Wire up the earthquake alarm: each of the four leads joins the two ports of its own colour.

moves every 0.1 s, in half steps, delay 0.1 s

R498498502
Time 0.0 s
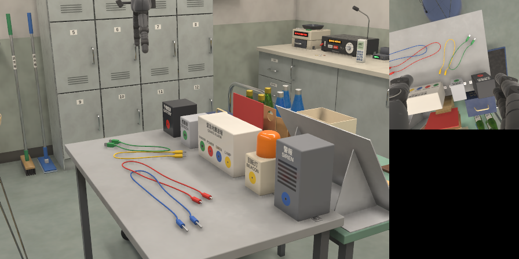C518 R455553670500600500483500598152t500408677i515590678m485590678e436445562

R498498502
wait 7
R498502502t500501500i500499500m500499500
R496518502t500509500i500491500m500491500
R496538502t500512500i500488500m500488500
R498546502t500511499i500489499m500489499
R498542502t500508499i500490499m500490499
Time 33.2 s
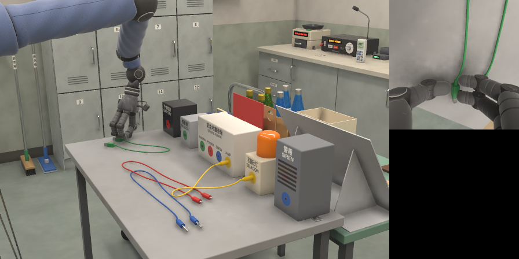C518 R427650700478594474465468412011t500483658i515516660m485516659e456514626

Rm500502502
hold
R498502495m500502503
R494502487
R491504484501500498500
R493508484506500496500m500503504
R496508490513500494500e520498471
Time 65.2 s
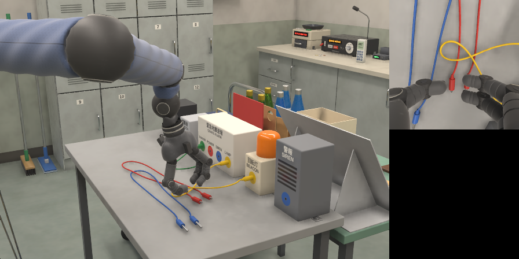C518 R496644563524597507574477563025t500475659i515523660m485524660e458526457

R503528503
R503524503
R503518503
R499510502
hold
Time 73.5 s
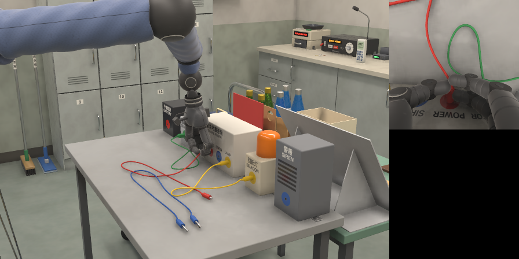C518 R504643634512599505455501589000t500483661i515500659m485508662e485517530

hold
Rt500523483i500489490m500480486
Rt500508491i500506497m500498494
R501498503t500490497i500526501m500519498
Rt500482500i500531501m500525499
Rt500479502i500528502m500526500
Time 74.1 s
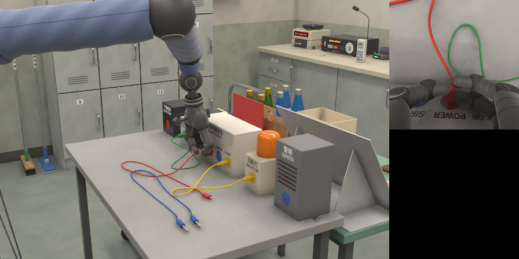C518 R505643634512599505455501590012t500479657i515514659m485514658e485517530

Rt500487502i500515500m500524501
Rt500496501i500505500m500515500
Rt500501500
R492490499t500502499m500508502
R481470494m500506503
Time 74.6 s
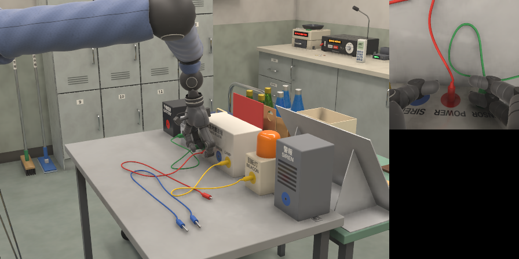C518 R505643634512599506455500590049t500464660i515534660m485536657e485516529

R465454480500504500500m500503503
R451448457502514501500m500495501e490474449
R454458432502528501500m500492500
R479474418506546500500
R498490413508558501500
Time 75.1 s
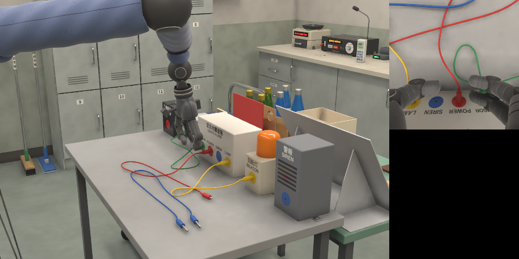C518 R496632624513599506468498595048t500465659i515534660m485536661e483511519

R508498410508562501500
R511496414508562501500e478514416
R510496416508562501500e475512417
R508494415509560499500e472512420
R509494413507560499500
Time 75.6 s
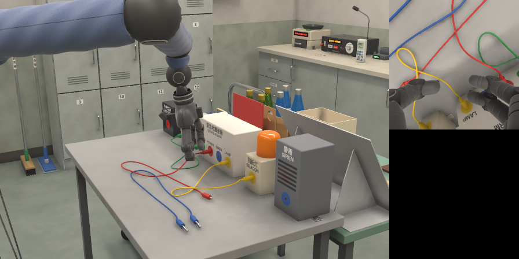C518 R499632601516598506524490597047t500465659i515534660m485534660e477514495

R509496411508560501500
R511500412508562501500
R510514416506556500500e466518428
R510532422504544500500
R508544436503528499500
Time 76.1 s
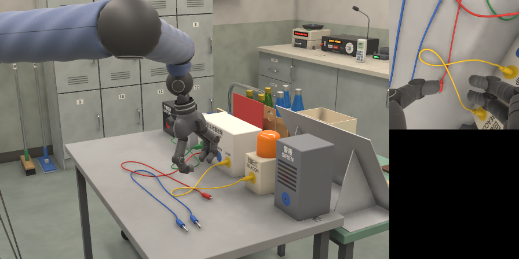C518 R502634578519598504569484571047t500465659i515534660m485534660e469518475

R504546457
R501534477
R497514490
hold
hold
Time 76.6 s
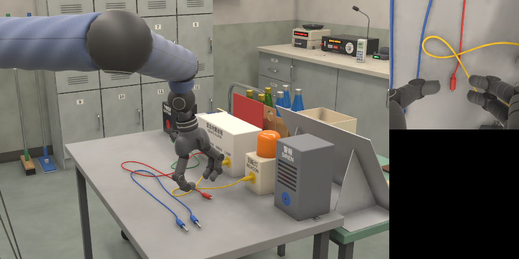C518 R503643569520598503575483564047t500465659i515534660m485534660e465524467

hold
hold
hold
R499496504
hold
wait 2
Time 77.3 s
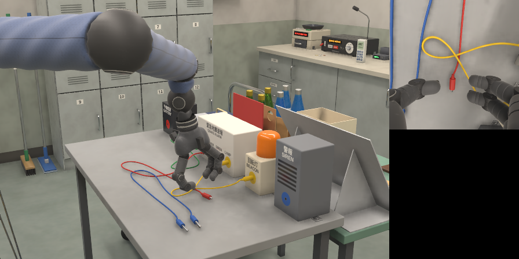C518 R503642570520598503574483565047t500465659i515534660m485534660e465524467

Rt500507500i500492501m500491500
Rt500510500i500488501m500488500
Rt500507500i500488500m500489500
Rt500504500i500494500m500494500
Ri500497500
Rt500502500i500499500
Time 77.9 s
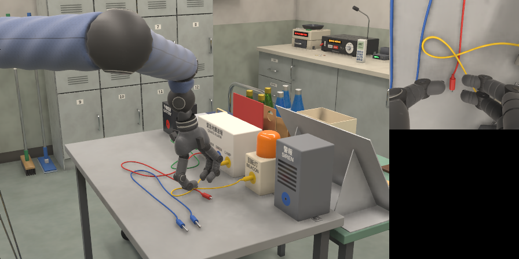C518 R503642570520598503574483565025t500474659i515522660m485522660e465524467

Rt500503500
Rt500501499i500498499m500498499
R497500501t500504497i500495498m500495498
R496506500t500502500i500500499m500499500
R494512500t500501501i500501501
R492512499i500502501m500502501
R494508500
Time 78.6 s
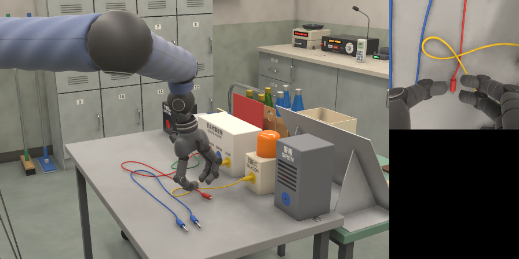C518 R503644570520598503574483565019t500478658i515520659m485519660e465525467

hold
hold
hold
R500512500
R504528500501502498500e503514503
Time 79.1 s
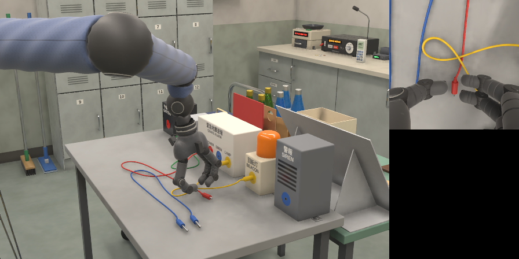C518 R502646569520598503574483565020t500478659i515520660m485520660e465525467

R504534500e503514503
R504526501e504510506
R499514502
hold
hold
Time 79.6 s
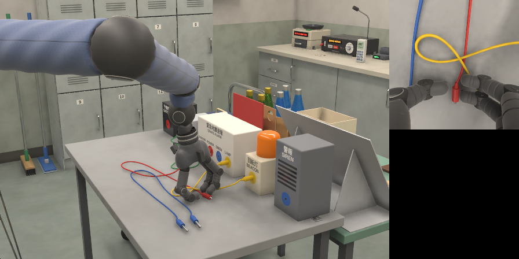C518 R504652569520598503575483564019t500479657i515520660m485520660e466527469

Rt500504501i500495500m500495500
hold
R499500502i500495500m500495500
Rt500503501i500495500m500501500
Ri500495500
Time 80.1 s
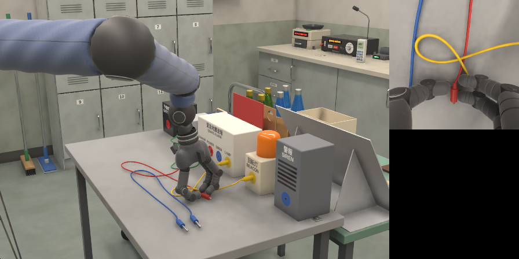C518 R504652569520598503575483564011t500482658i515516660m485516660e466527469

Rt500503501i500495500
Rt500503501i500495500
Rt500503501i500495500
Rt500498501i500495500
Ri500494500
